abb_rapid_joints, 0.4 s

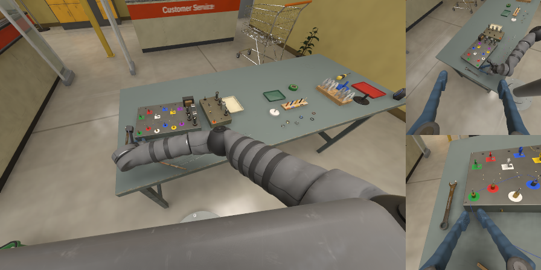R joints 61 -17 -99 71 41 -91 -64, 527 272 20, 73 18 -66, 24 -97 0, 20. L joints 20 79 39 109 -118 135 -79, 378 459 481, 53 -43 -73, -79 -57 -24, 124. Camera 93 -9 618, 59 -7 -80, -12 -99 0
T_ROB_R: MoveAbsJ [60.8,-17.4,-98.9,71.3,41.2,-90.9,-64.3], vmax, fine, tool0;
T_ROB_R: g_MoveTo 20.0;
T_ROB_L: MoveAbsJ [19.6,79.0,38.9,109.2,-118.0,135.2,-79.0], vmax, fine, tool0;
T_ROB_L: g_MoveTo 124.0;

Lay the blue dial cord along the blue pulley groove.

T_ROB_R: MoveAbsJ [60.9,-17.4,-98.9,71.1,41.1,-90.6,-64.5], vmax, fine, tool0;
T_ROB_R: g_MoveTo 0.0;
